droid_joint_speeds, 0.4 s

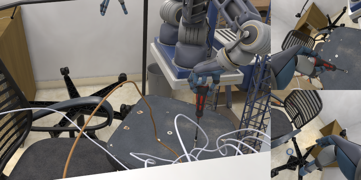R joints -19 -14 10 132 -29 32 50, 521 8 951, 0 0 -100, 100 0 0, 81, tips 13 -10 103, 18 89 104, 3 90 105, -11 90 102. L joints 63 37 -32 84 -135 -96 34, 336 580 876, 4 -2 -100, -73 68 -4, 22, tips 12 -20 104, 20 -53 105, 5 -55 105, -8 -36 47. Torso joints 359. Camera 650 1224 1289, -16 -84 -51, -98 18 1

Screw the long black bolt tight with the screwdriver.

[0.00, 0.00, 0.00, 0.00, 0.00, 0.00, 0.00, 0.00, 0.000, 0.000, 0.000, 0.000, 0.000, 0.000, 0.000, 0.000, 0.000, 0.000, 0.000, 0.000, -0.02, 0.18, 0.15, -0.39, -0.54, -0.39, -0.71, 0.92, 0.000, 0.000, 0.000, 0.000, 0.000, 0.000, 0.000, 0.000, 0.000, 0.000, 0.000, 0.000, 0.000]
